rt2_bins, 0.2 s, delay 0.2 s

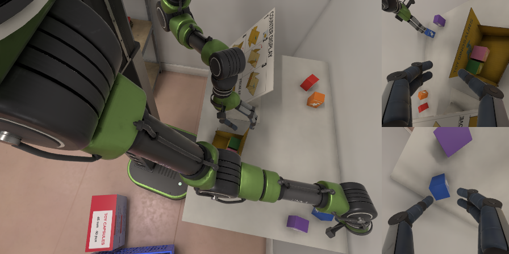R 715 -110 107, 12 21 -97, -86 51 1, 45, tips 0 -32 145, 12 30 147, -12 30 147. L 336 39 217, 72 -20 -67, -70 -17 -70, 48, tips 0 33 145, 12 -32 147, -12 -32 146. Base. Camera 255 -287 844, -12 37 -92, 94 35 2

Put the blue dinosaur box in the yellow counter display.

0 128 128 128 128 128 128 163 128 128 128 128 128 128 128 128 128 168 144 113 138 129 145 158 128 128 128 128 128 128 128 128 128 128 128 128
